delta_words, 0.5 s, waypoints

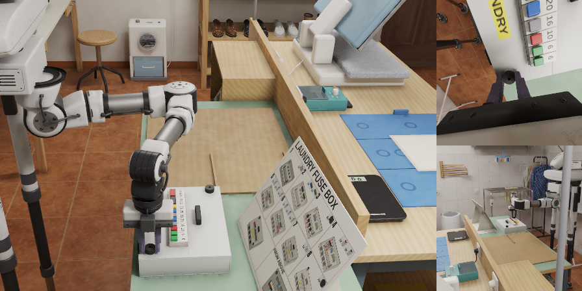R -130 804 904, 1 100 -1, 100 -1 6, 24. Base. Camera 881, 2 50 87, 100 -4 0

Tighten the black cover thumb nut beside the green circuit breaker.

R away 1 tipaway 0 open 15 B500500500
